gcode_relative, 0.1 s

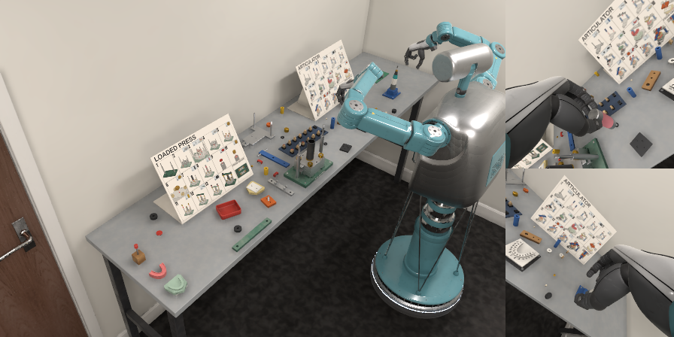R 429 -350 297, 1 -1 -100, 100 0 1, 25, tips 15 19 124, 15 74 126, 7 43 74. L 514 96 250, 0 0 -100, -100 0 0, 18, tips 15 -31 124, 24 -65 125, 6 -63 125. Base. Camera -380 1729 1388, 51 -57 -64, -74 -67 0

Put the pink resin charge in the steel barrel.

T1 G91 G1 X0.0 Y0.0 Z0.0 A0.0 B0.0 C0.0 S24.4
T2 G91 G1 X0.8 Y20.2 Z9.5 A0.0 B0.0 C0.0 S3.4
T2 M100 (thumb) -1.2 -0.3 -0.5
T2 M100 (middle) 1.0 0.2 0.0
